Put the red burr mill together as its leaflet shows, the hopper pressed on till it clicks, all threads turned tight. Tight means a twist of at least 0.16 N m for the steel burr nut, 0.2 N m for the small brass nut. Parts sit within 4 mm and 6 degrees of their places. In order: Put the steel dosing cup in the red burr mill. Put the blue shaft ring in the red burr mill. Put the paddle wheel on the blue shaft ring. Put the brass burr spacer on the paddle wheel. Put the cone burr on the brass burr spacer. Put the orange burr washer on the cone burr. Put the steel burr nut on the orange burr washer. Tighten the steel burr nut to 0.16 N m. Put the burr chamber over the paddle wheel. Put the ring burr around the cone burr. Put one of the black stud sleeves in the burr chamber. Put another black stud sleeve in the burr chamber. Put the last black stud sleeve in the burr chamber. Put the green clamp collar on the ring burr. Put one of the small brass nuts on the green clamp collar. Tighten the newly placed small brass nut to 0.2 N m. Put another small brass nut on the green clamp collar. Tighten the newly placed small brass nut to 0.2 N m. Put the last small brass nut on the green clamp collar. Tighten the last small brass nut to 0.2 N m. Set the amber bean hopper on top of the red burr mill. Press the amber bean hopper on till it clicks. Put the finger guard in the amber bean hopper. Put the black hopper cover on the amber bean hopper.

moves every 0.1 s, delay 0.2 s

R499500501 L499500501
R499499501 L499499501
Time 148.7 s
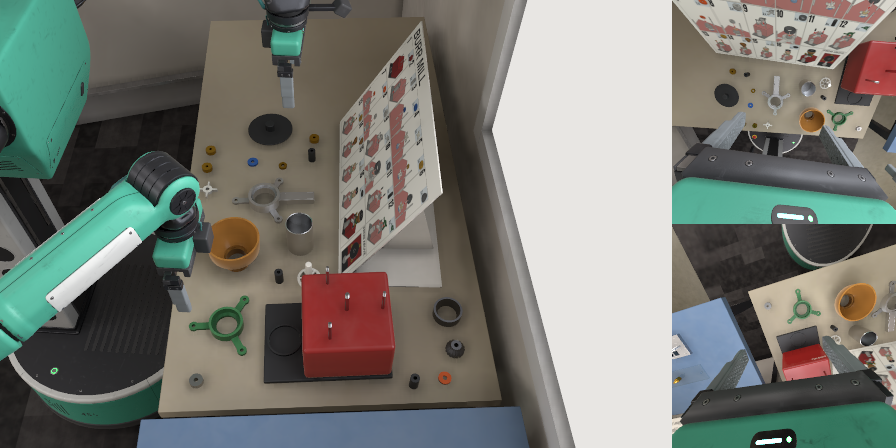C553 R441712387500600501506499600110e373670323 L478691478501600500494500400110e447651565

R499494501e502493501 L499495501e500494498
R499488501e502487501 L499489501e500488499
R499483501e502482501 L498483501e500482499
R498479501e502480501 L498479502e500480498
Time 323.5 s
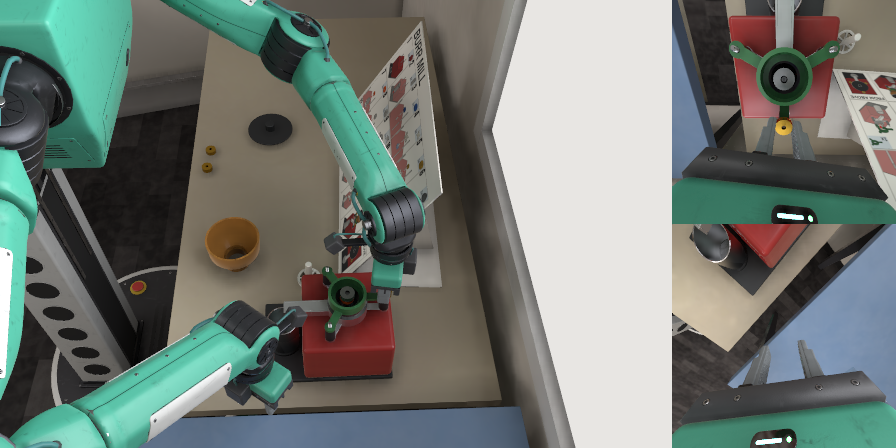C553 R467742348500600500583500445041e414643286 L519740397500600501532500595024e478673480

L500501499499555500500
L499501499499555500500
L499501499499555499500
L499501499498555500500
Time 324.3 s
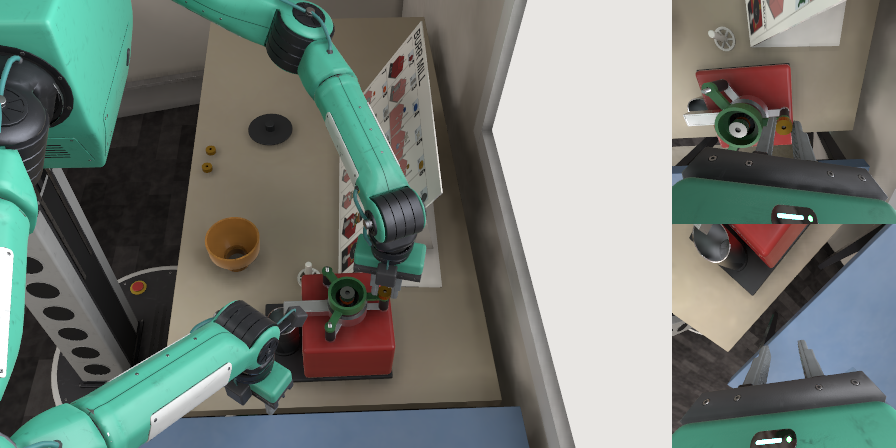C553 R467742348500600500583500445041e414643286 L520740397500600501592500460023e481667480

L497501499499555500500e499499499
L497501500499555500500
L497501500499554500500
L498501500499554500500
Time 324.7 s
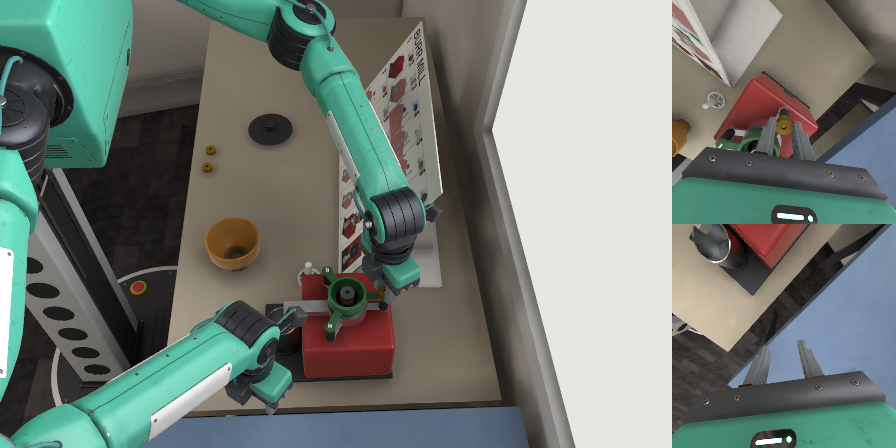C553 R467743348500600500583500445041e414643286 L520740397500600500532500405023e481666480

L498501500499553500500
L498501500500543500500
L498501500500532500500
L498501500499517500500
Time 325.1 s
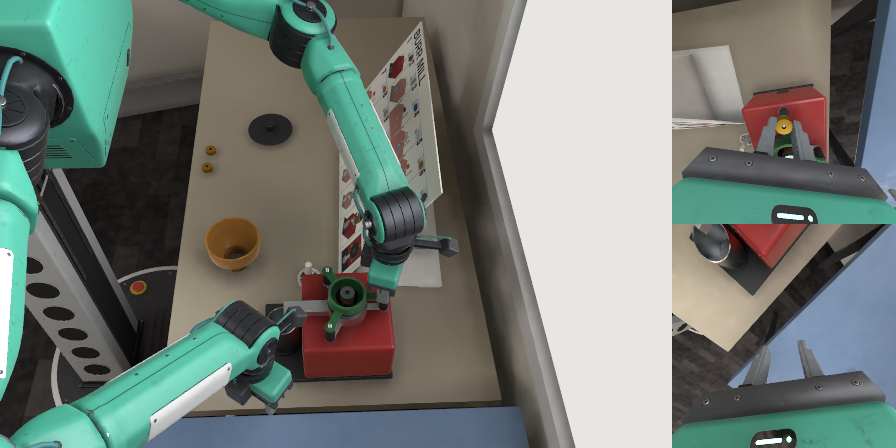C553 R467742348500600500583500445041e414643286 L520740397500600500455500410023e482664479

hold
hold
L498501500500489500511
L498501500500476500500
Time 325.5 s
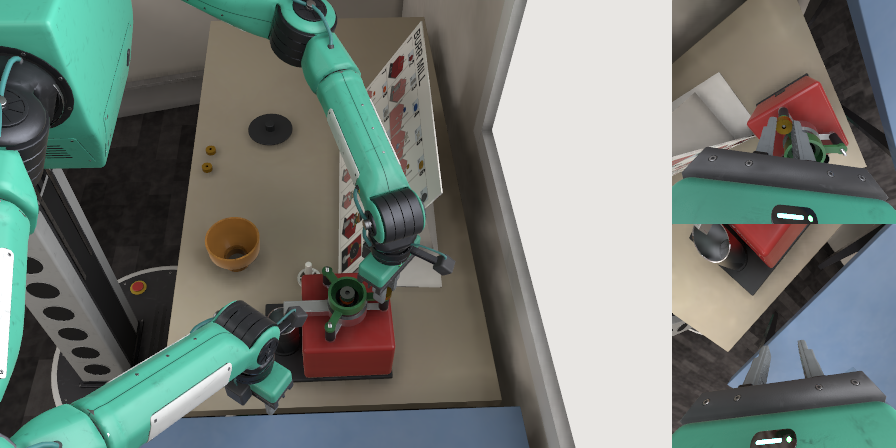C553 R467742348500600500583500445041e414643286 L520740397500600500437500422023e482664479

L499500501500462500500
L499500502500452500500
L499500502500448500500
L499500501500447500500
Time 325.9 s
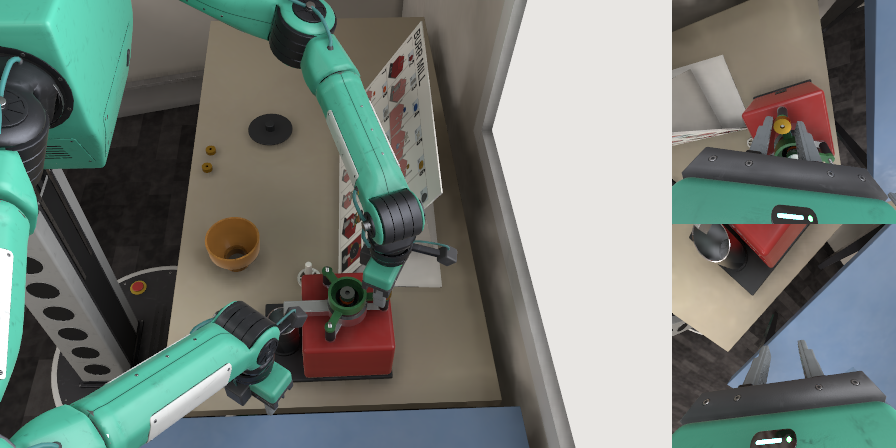C553 R467742348500600500583500445041e414643286 L519741396500600500475500403034e482665479

L499500501500448500500e497507498
L499500501500447500500
L499500501500446500500
L499500501500447500500
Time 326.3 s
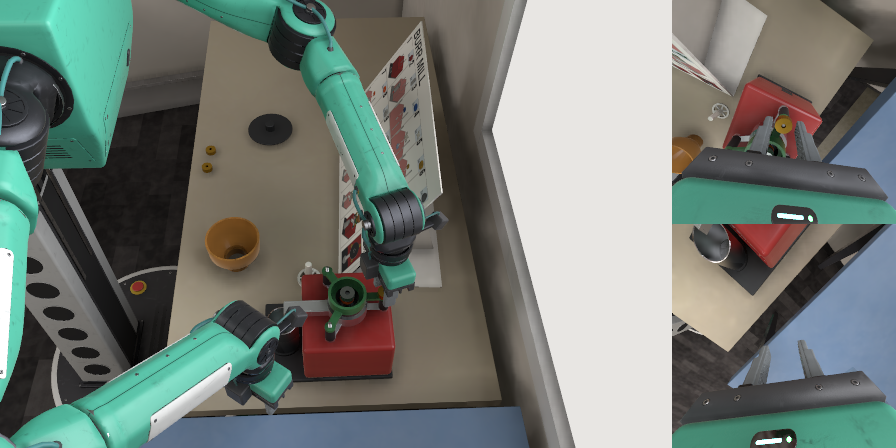C553 R467742348500600500583500445041e414643286 L519741396500600500551500414034e481667480

L499500501500448500500
L499500501500447500500
L499500501500447500500
L499500501500448500500
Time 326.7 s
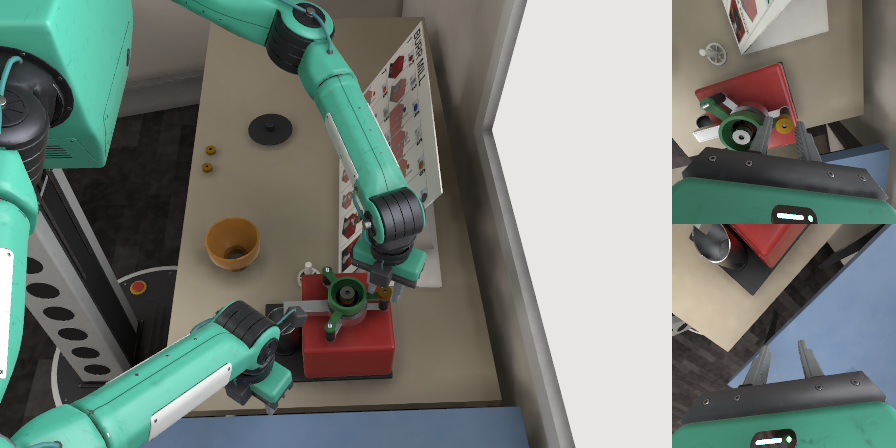C553 R467742348500600500583500445041e414643286 L519740397500600500598500478034e480669480

L499500501500448500500
L499500501500447500500
L499500501500447500500
L499501501501448500500e495507496
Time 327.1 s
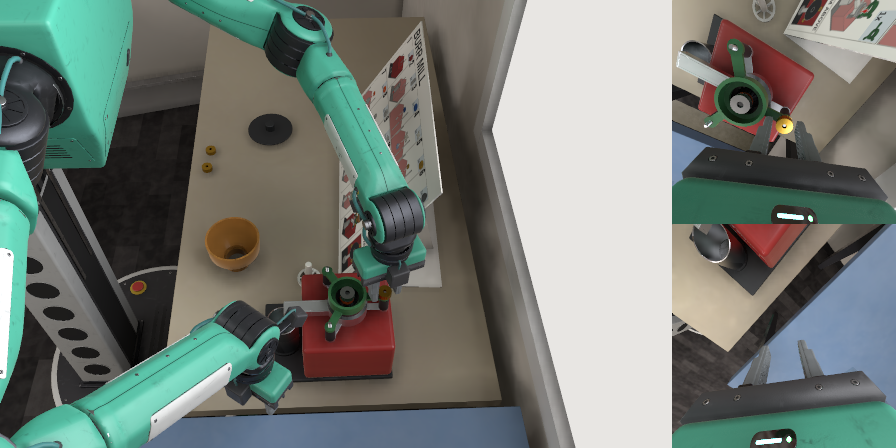C553 R467742348500600500583500445041e414643286 L519740396500600500584500555034e480671480

L498501501500448501500
L498500501500447501500
L499499501501447500500
L499500501501447500500
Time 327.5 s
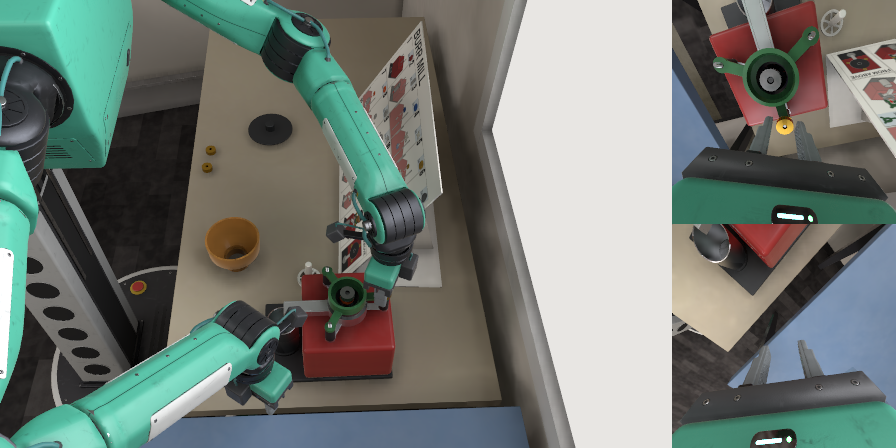C553 R467742348500600500583500445041e414643286 L519740396500600500520501598034e478674480

L499500501500447500500
L499501501500447500500
L499501501500447500500
L499500501500449500500e495508494
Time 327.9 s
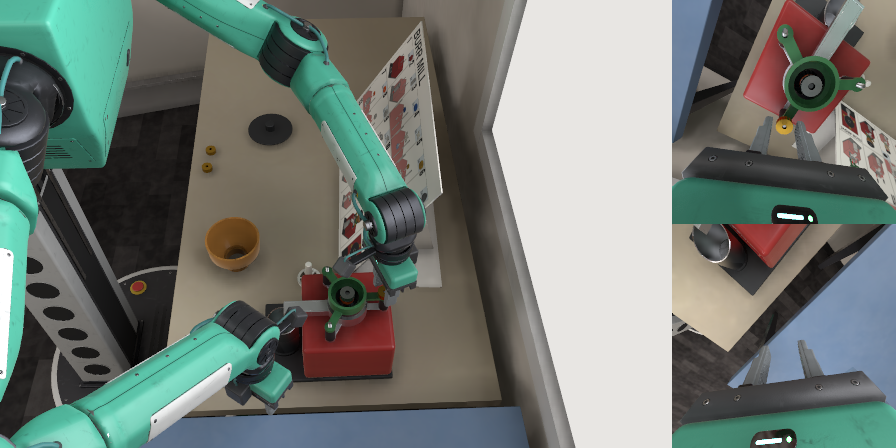C553 R467742348500600500583500445041e414643286 L519740397500600500443500582034e477677480

L499499501501458500500
L498500501500472500474
L499501501500495500500
L499501502500516500500
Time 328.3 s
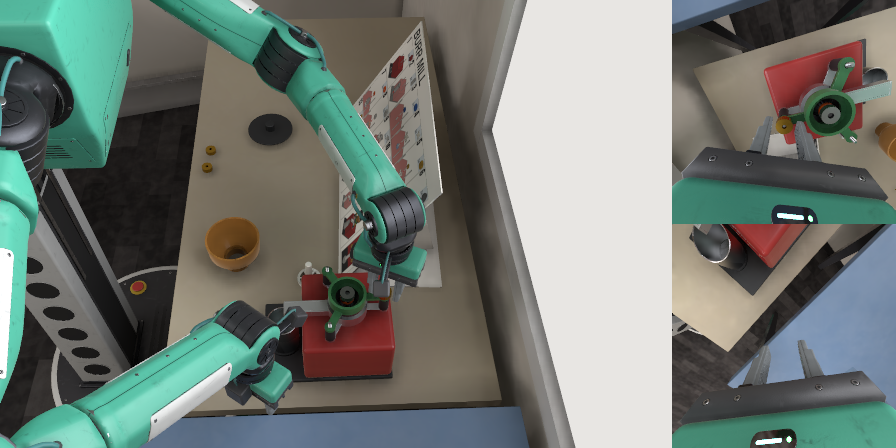C553 R467742348500600500583500445041e414643286 L519740396500600500404500528032e475680479

L499501502500534500500
L499501502500545500500
L499501502500550500500
L500501501500550499500
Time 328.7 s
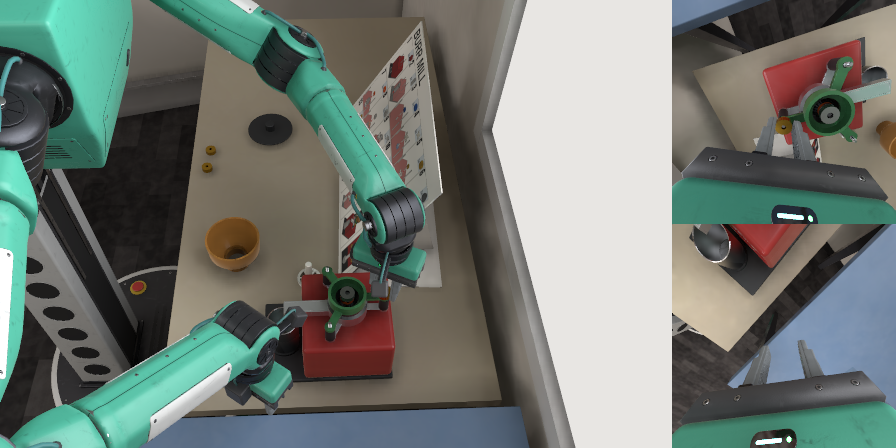C553 R467742348500600500583500445041e414643286 L519740396500600500417500556024e476678479

L500501501499551499500
L500501501499550499500
L500501501499550499500
L500501500499550499500
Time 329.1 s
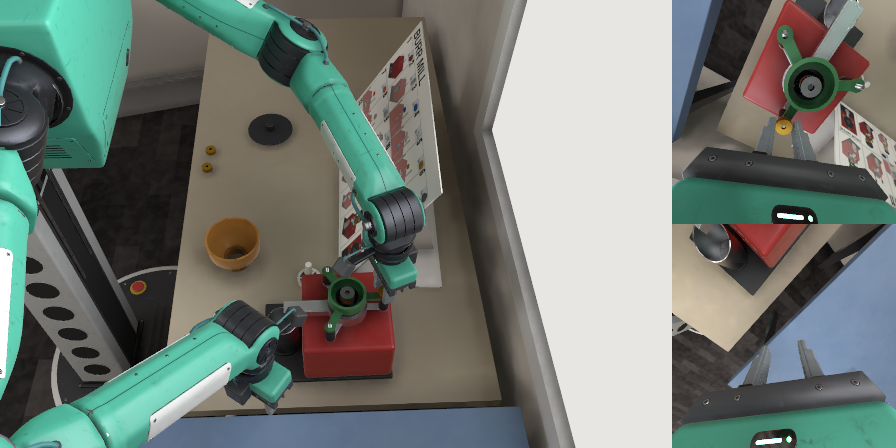C553 R467742348500600500583500445041e414643286 L519740397500600500479500598024e478674480

L500501500499551499500
L500501500499549499500e501496498
L500501500499550500500
L500501499499551500500
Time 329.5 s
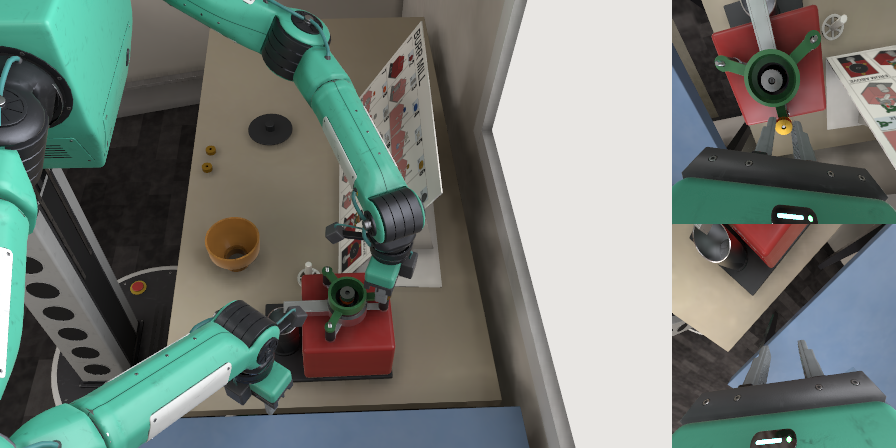C553 R467742348500600500583500445041e414643286 L519740397500600501552500586024e479672480

L499501499499551500500
L499501499498550499500
L499501499498550500500
L499501499499551500500
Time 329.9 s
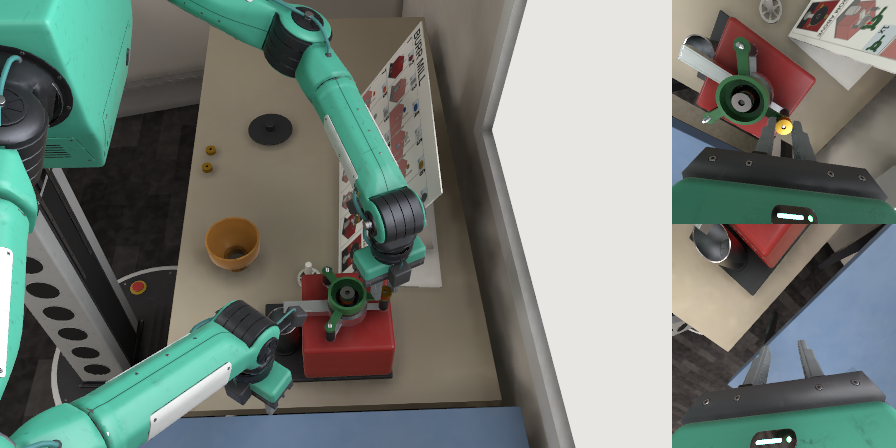C553 R467742348500600500583500445041e414643286 L519740397500600501596500527024e480669480

L498501499499551500500
L498501499499551500500
L498501499499550500500
L497501499499548500500
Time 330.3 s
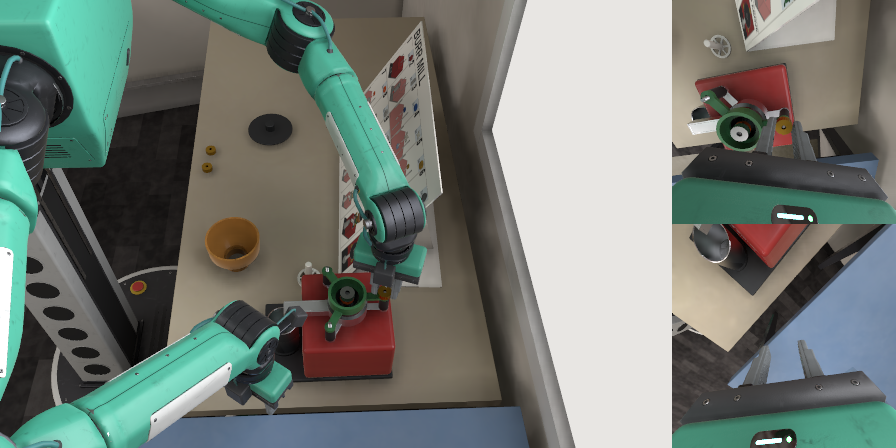C553 R467742348500600500583500445041e414643286 L520740397500600500588500453024e481667480

L497501499499540500500
L497501499499529500500
L497501500499516500500
hold
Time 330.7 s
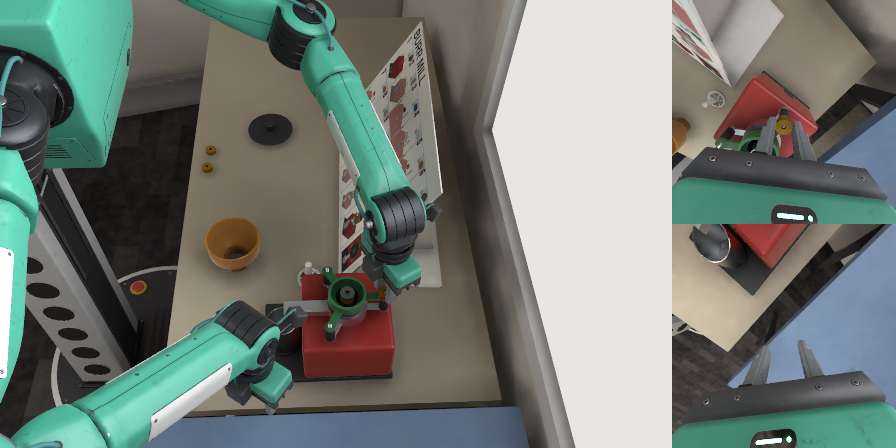C553 R467742348500600500583500445041e414643286 L520740397500600500542500409024e482665479

hold
L498501500500509500500
L498501500500518500500
L499501500499522500500
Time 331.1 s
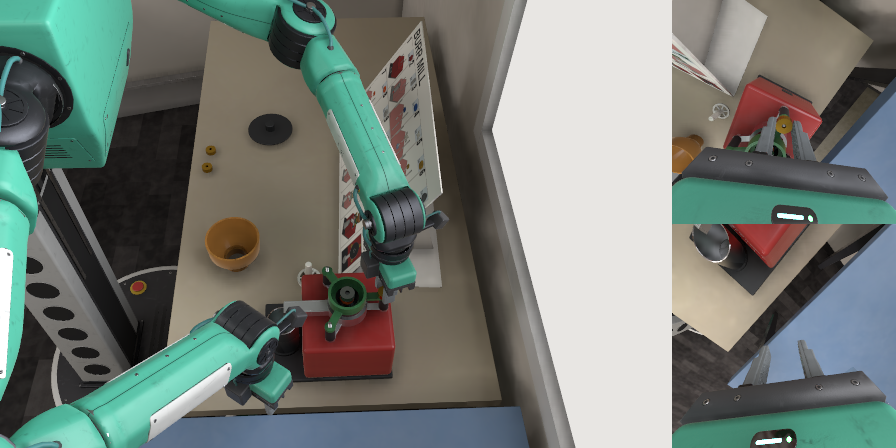C553 R467742348500600500583500445041e414643286 L519740397500600500532500405024e482665480

L500501501499522500500
L500501500500522499500e498502498
L499501500500521499500
L499501500499513500500
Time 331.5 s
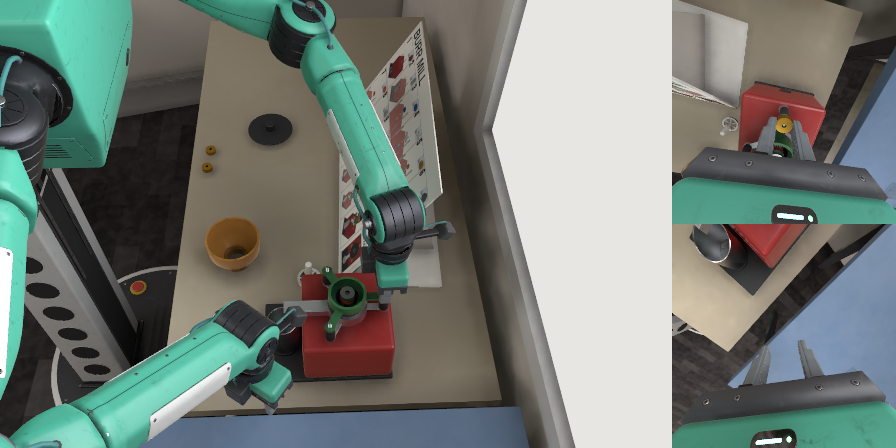C553 R467742348500600500583500445041e414643286 L519740397499600500500500400023e482665479

hold
hold
hold
L499501500500501499513
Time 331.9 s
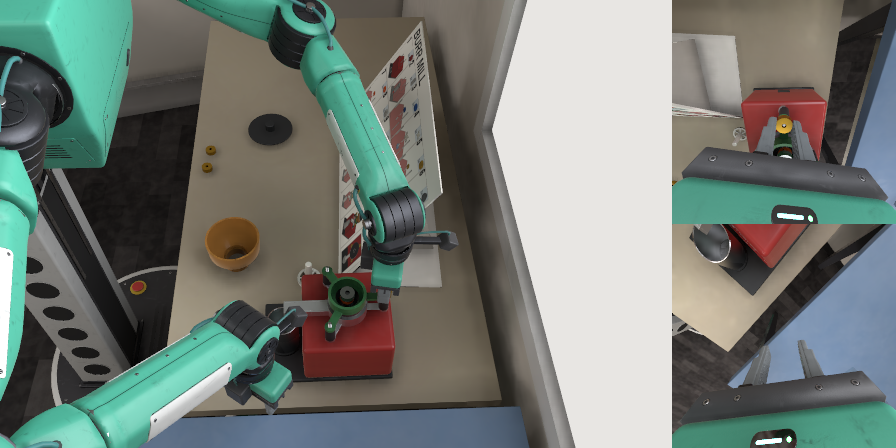C553 R467742348500600500583500445041e414643286 L519740397500600500485500401022e482666480

hold
hold
hold
L499497502
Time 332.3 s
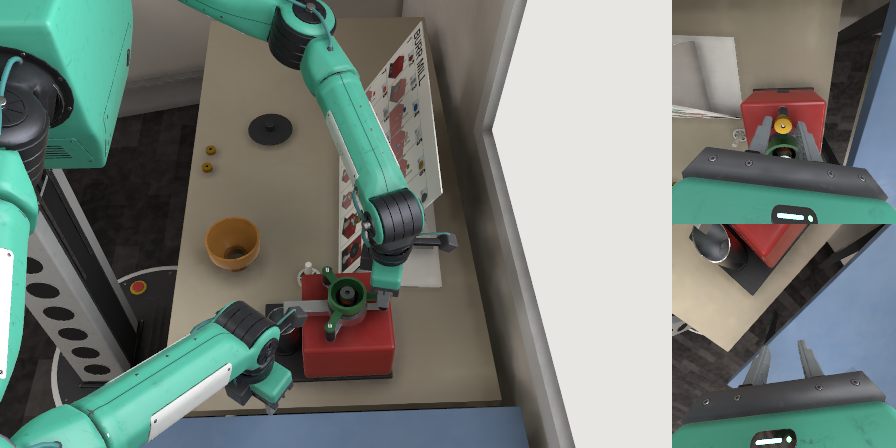C553 R467743348500600500583500445041e414643286 L519741396500600500484500401035e482666479

L499489502
L496484505500499500500
L486486515500496500500
L475493528500493501500
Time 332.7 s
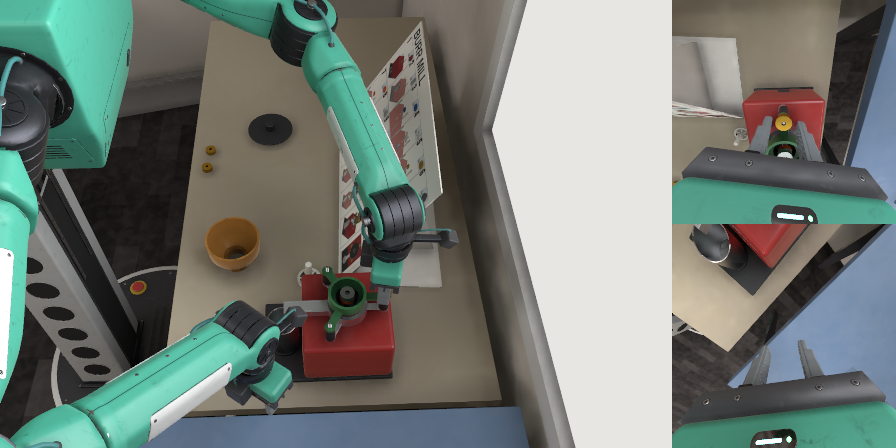C553 R467742348500600500583500445041e414643286 L519737397500600500485500401035e483663481

L468499538500491501500
L465503542500491500506
L464505543500491500500
L464506542500490501500
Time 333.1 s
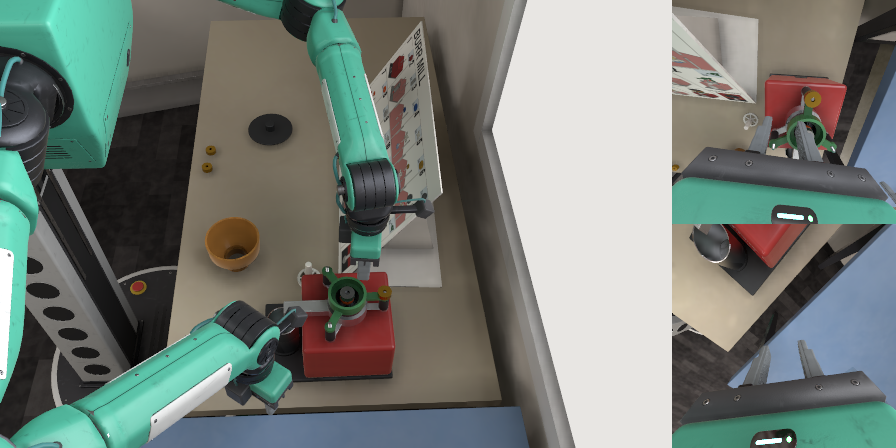C553 R467742348500600500583500445041e414643286 L507735411501600500496500400042e487663501

L463507543500490501500
L463508544500490501500
L464508544501490501500
L465508544501490501500
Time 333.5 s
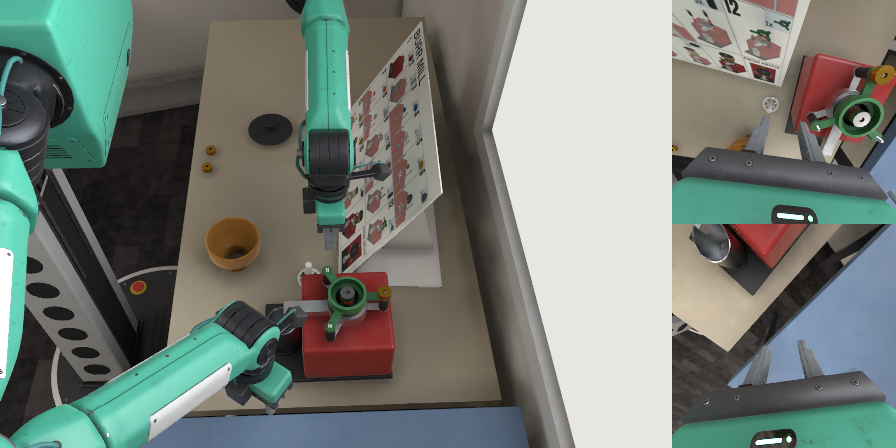C553 R467742348500600500583500445041e414643286 L491738429501600499511499401041e485666521

L465509543500490501500
L465509544500490500500
L465509544501491500500
L465510544501491501500
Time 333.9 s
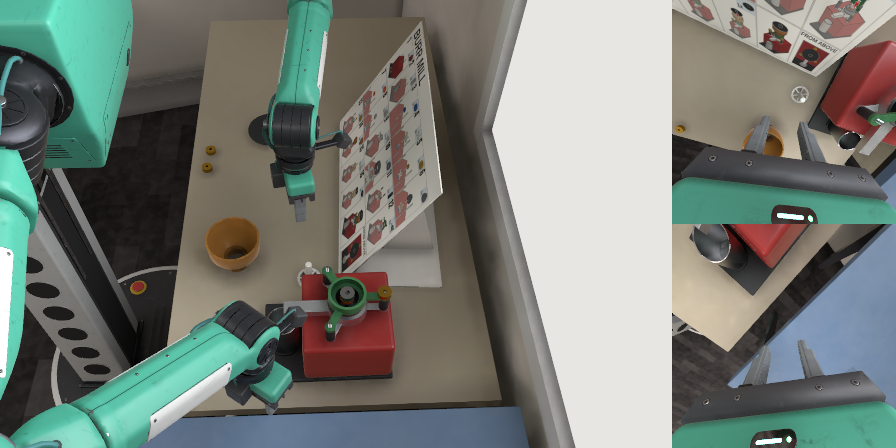C553 R467742348500600500583500445041e414643286 L476741448501600499526499403041e480668539

L466510543500490501500
L466510544500490500500
L468510543500491500500
L468511543501491500500
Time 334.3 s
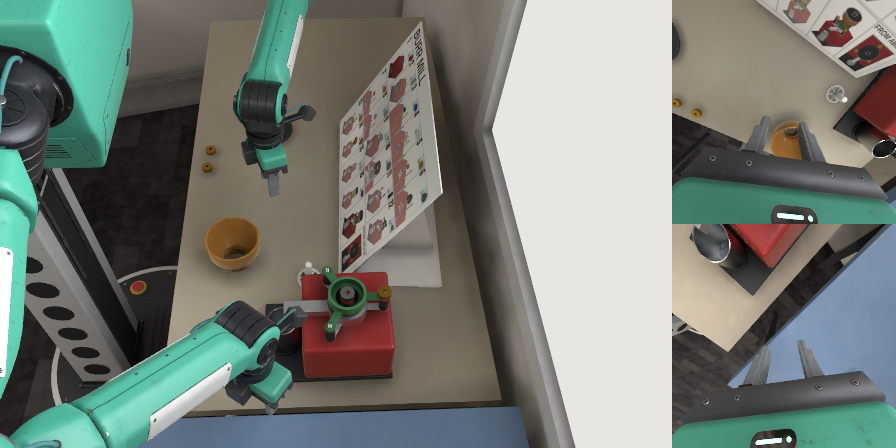C553 R467742348500600500583500445041e414643286 L462745466500600499539499408041e471671557

L468511543501491500500
L467512544500490501500
L468514544500490501500
L469515544500490500500
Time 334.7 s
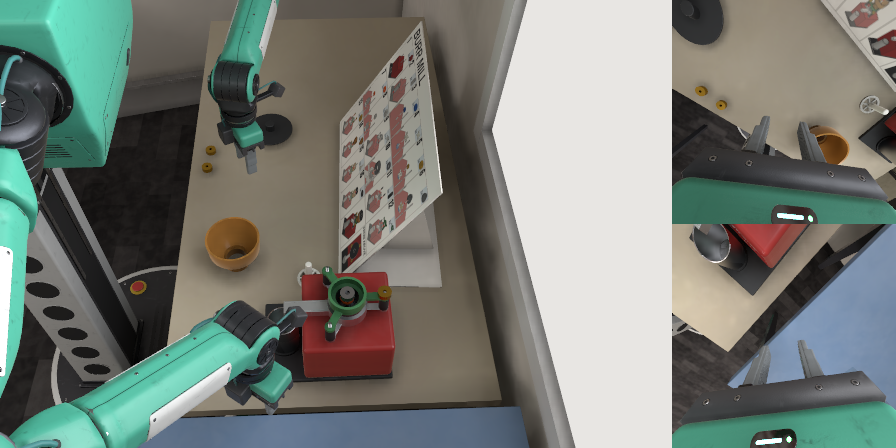C553 R467742348500600500583500445041e414643286 L448749485500600500552500415041e457673575

L470515543500491500500
L470517543500491500500
L470520543500490500500
L472523541500490500500
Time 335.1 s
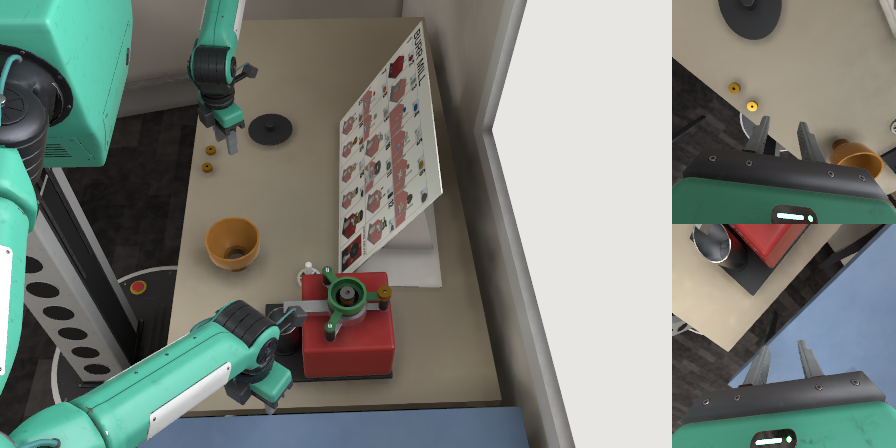C553 R467742348500600500583500445041e414643286 L434756504500600500564500423041e436670591

L474528539501491500500
L478531533501491500500
L485533524500492500500e486499504
L492529513500494500500
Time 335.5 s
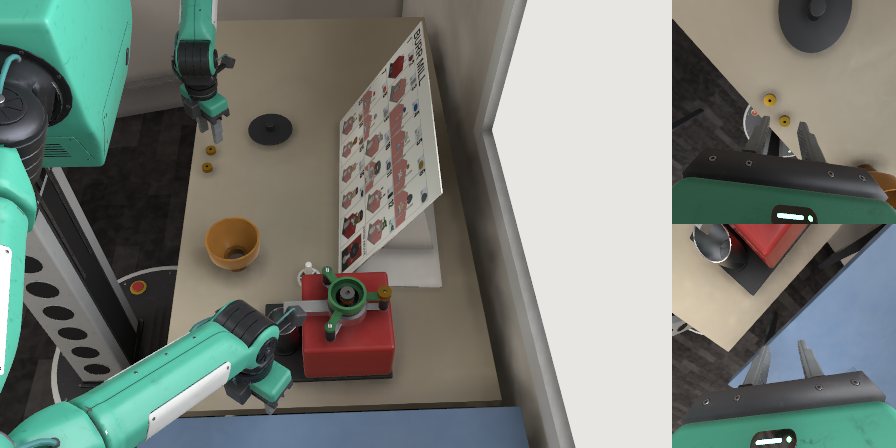C553 R467742348500600500583500445041e414643286 L423767520500600500574500433041e419666600

L497517505
L498505501500499500500
L499501501
hold
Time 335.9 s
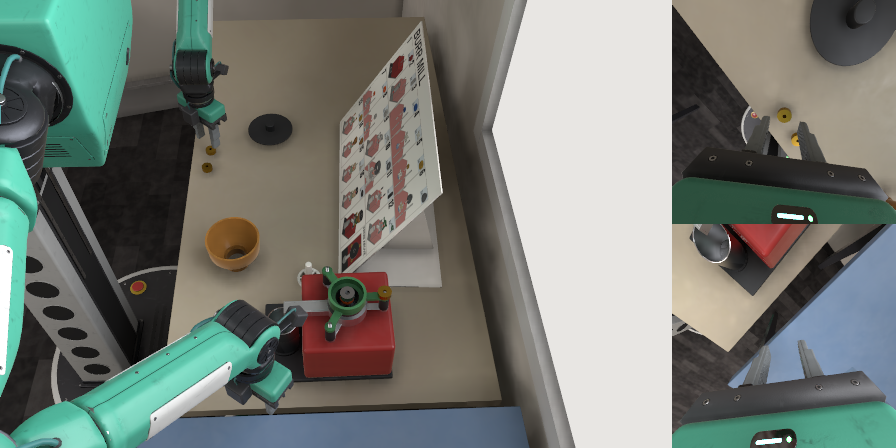C553 R468742348500600500583500445041e414643286 L421775524500600500578500437041e418668600

L500503500
L500511500
L500518500
L499518500
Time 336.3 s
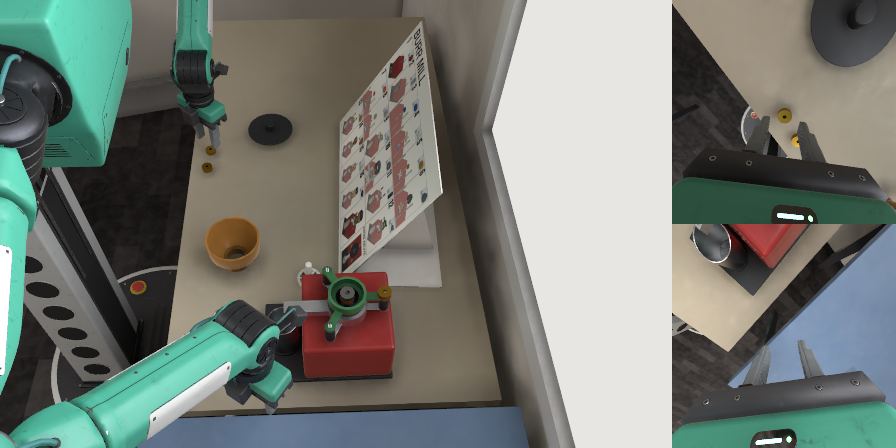C553 R467742348500600500583500445041e414643286 L421777524500600500578500437041e419669599

L499516500
L499513501
L499510500
L500506500
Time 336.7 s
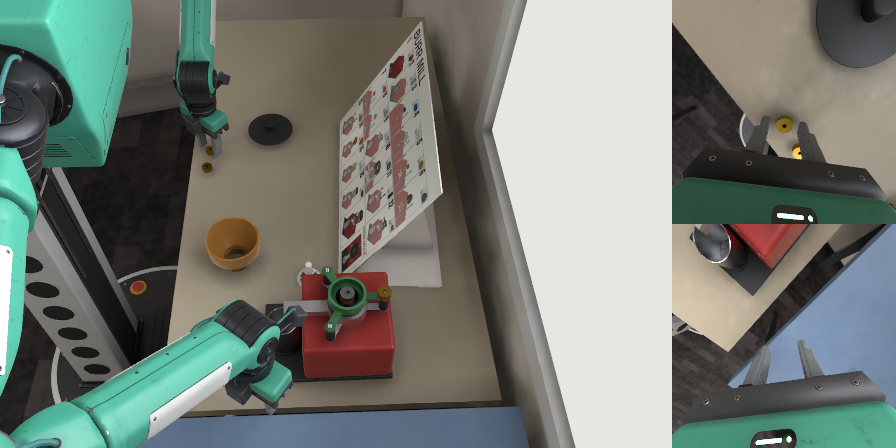C553 R467742348500600500583500445041e414643286 L421784524500600500578500437041e420673597

hold
hold
L499501500500500500472
hold
hold
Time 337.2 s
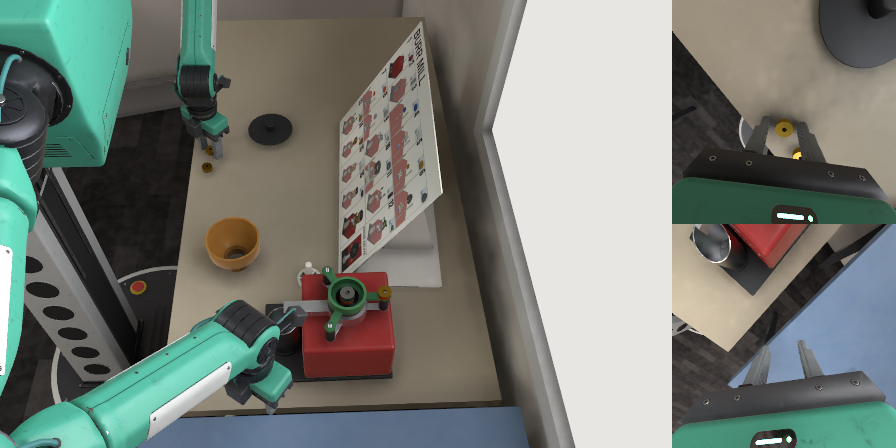C553 R467742348500600500583500445041e414643286 L421785524500600500578500437041e420674597

hold
hold
L500492500
L500481500
L505476491500491500500
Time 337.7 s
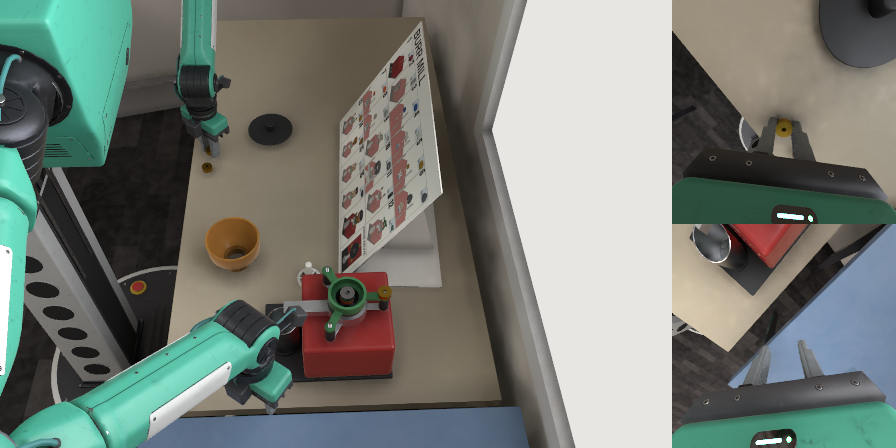C553 R467742348500600500583500445041e414643286 L421785524500600500578500437022e420673597

L512477478500479500500
L519479467500470500500e516512489
L523482461500466500500e523518483
L525484459501466500500
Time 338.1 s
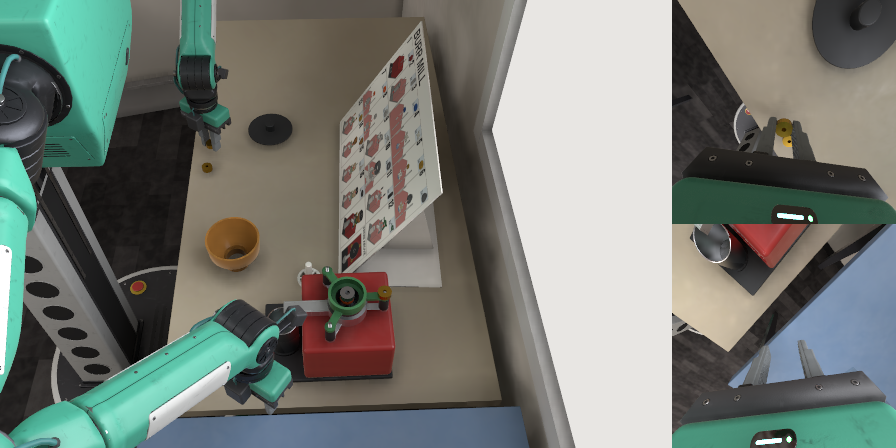C553 R467742348500600500583500445041e414643286 L425774518500600500589500455022e422673596

L525484457500465500500
L524485457500465500500
L525485457500465500500
L526485457500464500500
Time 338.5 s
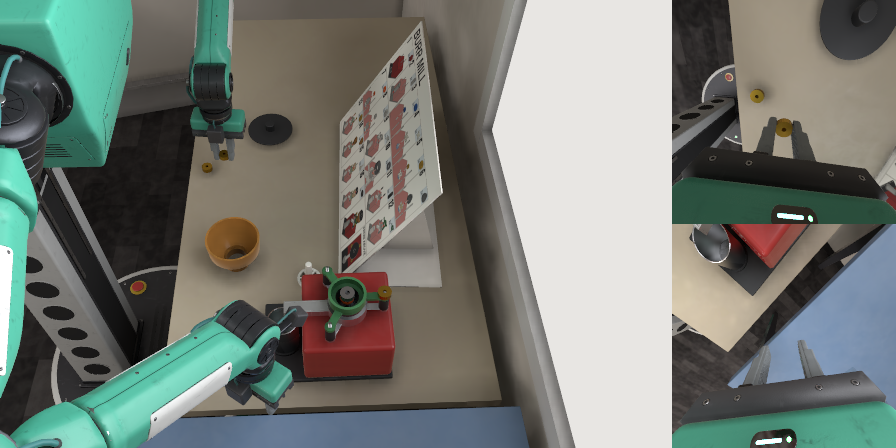C553 R468742348500600500583500445041e414643286 L437767500500600500600500506022e432685586

L526486457500465500500
L526486457501465499500
L525486457501464499500e520524458
L525486458500465500500e518521458
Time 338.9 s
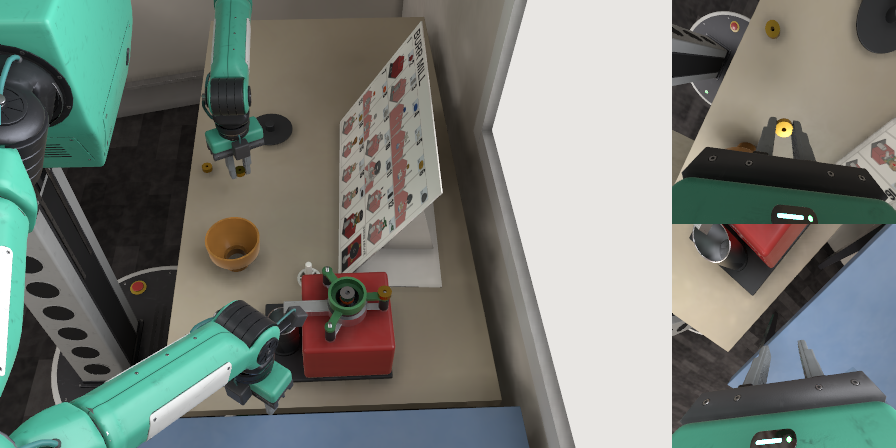C553 R467742348500600500583500445041e414643286 L449760480499600500583501556022e441697570

L526486458500465500500e516520456
L525486458500465499500
L525485458500465499500e516514453
L525485458500465500500e526500455
